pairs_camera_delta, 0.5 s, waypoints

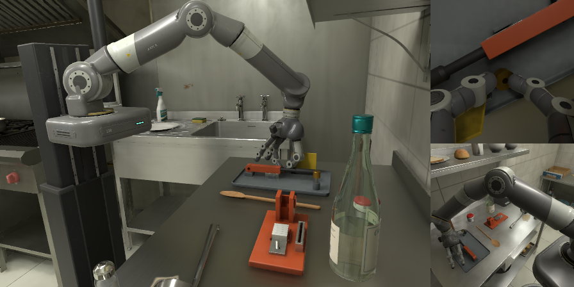R 249 79 1048, -9 97 21, -60 -22 77, 13, tips 0 -19 173, 30 106 171, 0 17 177, -30 106 171. Camera 389, -5 -97 -25

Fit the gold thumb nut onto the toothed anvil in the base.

position x=-28 y=-56 z=-38 rotation rx=-2.4 ry=+20.3 rz=+3.7 grip=-13 thumb thumb_x=+0 thumb_y=+18 thumb_z=-7 index index_x=+0 index_y=-8 index_z=+5 middle middle_x=+0 middle_y=-33 middle_z=-18 ring ring_x=+0 ring_y=-8 ring_z=+5
